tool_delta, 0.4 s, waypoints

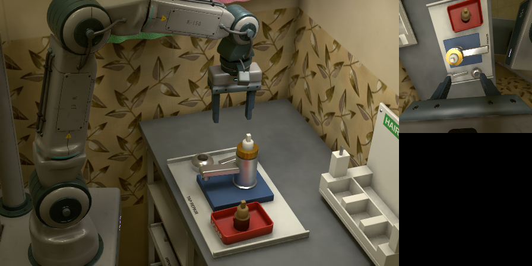R 99 816 1272, 0 100 0, -97 0 -23, 66. Camera 1853, 2 56 83, 100 -3 0

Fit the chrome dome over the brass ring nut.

R444543530499500474500
